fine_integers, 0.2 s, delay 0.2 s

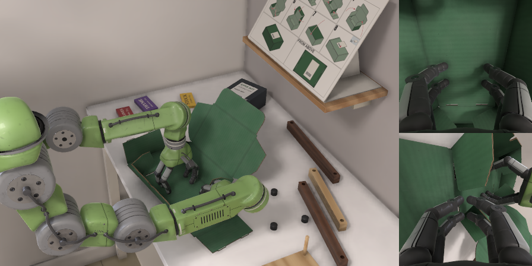R 592 -137 41, 7 74 -67, 2 67 74, 4, tips 19 -10 147, 18 10 147, -18 10 147, -18 -10 147. L 571 5 18, 1 0 -100, -100 7 -1, 65, tips 19 41 147, 18 -41 147, -18 -41 147, -18 41 146. Base. Camera -112 -1043 1125, 48 65 -59, 81 -59 0
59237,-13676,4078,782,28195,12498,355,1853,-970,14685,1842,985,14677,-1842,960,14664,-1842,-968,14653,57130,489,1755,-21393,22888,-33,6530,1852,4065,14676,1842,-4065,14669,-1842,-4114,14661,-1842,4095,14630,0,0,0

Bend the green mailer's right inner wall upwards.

57916,-20249,4163,3406,29213,10505,2526,1853,-2296,14684,1842,2296,14672,-1842,2304,14667,-1842,-2306,14655,56771,686,239,-21474,22891,2,4965,1911,4092,14719,1842,-3487,14729,-1842,-4120,14669,-1842,4095,14930,3,-1,-2
